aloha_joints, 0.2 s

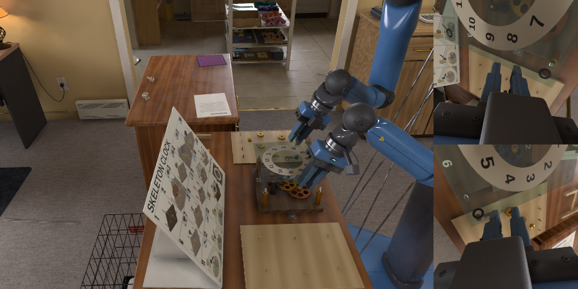R joints -38 -10 133 -18 -102 -59, 385 -64 126, 45 -4 -89, 89 0 45, 17. L joints -18 -15 137 -9 -96 -75, 400 148 126, 46 2 -89, -89 1 -46, 17. Torso joints 684. Base. Camera 645 834 752, 0 -81 -58, -100 2 -2
[-0.320, -0.267, 2.394, -0.163, -1.674, -1.308, 0.18, -0.662, -0.177, 2.321, -0.316, -1.777, -1.025, 0.19, 0.684, 0.000, 0.000, 0.000]

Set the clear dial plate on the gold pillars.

[-0.309, -0.286, 2.393, -0.141, -1.657, -1.304, 0.19, -0.695, -0.180, 2.305, -0.302, -1.749, -0.985, 0.18, 0.684, 0.000, 0.000, 0.000]
